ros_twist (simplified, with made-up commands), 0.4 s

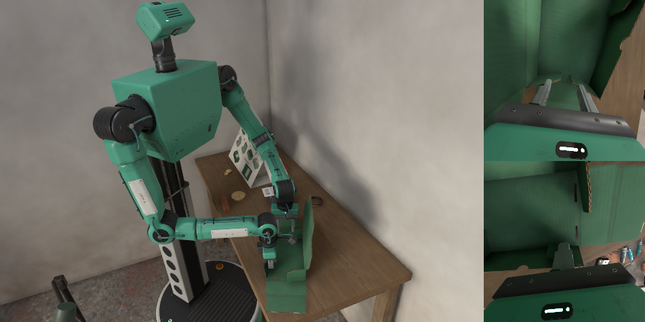R 438 -14 46, 1 2 -100, 55 -83 -1, 0. L 405 168 74, 1 -1 -100, -88 -48 -1, 53. Base. Camera 910 -731 1016, -54 68 -50, 81 57 -9

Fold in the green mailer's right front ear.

right_twist: {linear: {x: 0.083, y: -0.042, z: 0.103}, angular: {x: 0.02, y: -0.02, z: -0.13}}
right_gripper: {position: 0.000}
left_twist: {linear: {x: 0.000, y: 0.000, z: 0.000}, angular: {x: 0.00, y: 0.00, z: 0.00}}
left_gripper: {position: 0.056}
cmd_vel: {linear: {x: 0.000, y: 0.000}, angular: {z: 0.000}}
